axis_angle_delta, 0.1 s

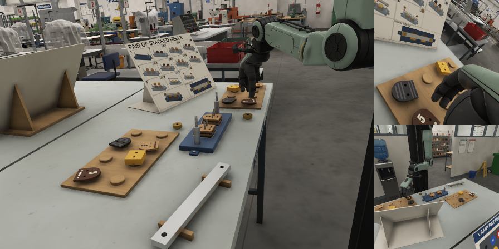R 234 -416 67, 1 1 -100, 14 -99 -1, 61, tips 19 16 148, 31 96 150, 8 96 150, -13 48 80. Base. Camera 370 649 368, 10 -92 -38, -99 -7 -7

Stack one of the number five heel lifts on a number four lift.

position: -0.2 -0.2 -0.7; rotation: -0.16 0.27 -0.95 1.6; thumb: 0.0 0.0 0.0; index: 0.0 0.0 0.0; middle: 0.0 0.0 0.0; ring: 0.0 0.0 0.0
base: 0.0 0.0 0.0
